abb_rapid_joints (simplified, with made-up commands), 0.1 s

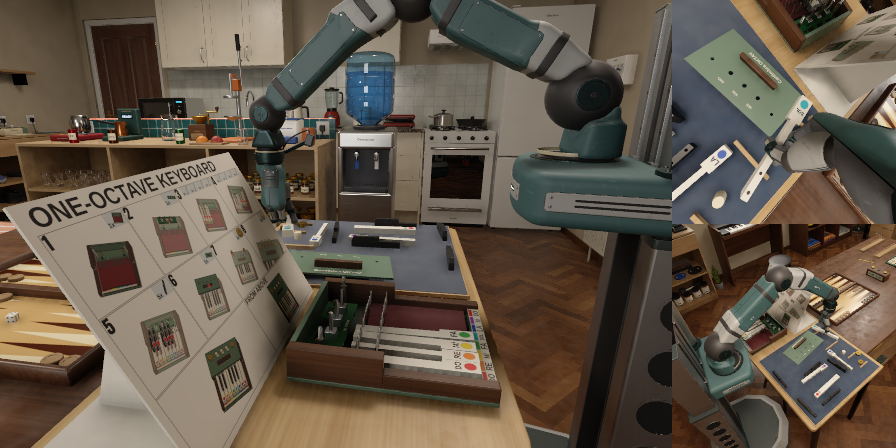R joints -8 52 79 48 -102, 634 41 95, 20 -57 -80, -26 75 -60, 0, tips 46 58 112, 21 47 122, 6 40 64. Torso joints 635. Base. Camera 176 827 341, 36 -89 -28, -93 -38 -1
MoveAbsJ [-7.6,52.2,79.4,48.1,-101.7], v10, fine, tool0;
g_MoveTo 0.0;
Set_thumb [45.6,57.7,111.9];
Set_index [20.9,47.1,121.6];
Set_middle [5.6,40.0,63.8];
Set_torso [635.2];
Set_base [0.0,0.0,0.0];

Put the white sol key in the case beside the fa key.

MoveAbsJ [-12.1,46.4,91.1,42.7,-105.3], v500, fine, tool0;
Set_thumb [42.8,57.0,113.1];
Set_index [20.6,47.4,121.4];
Set_middle [5.5,40.0,64.4];
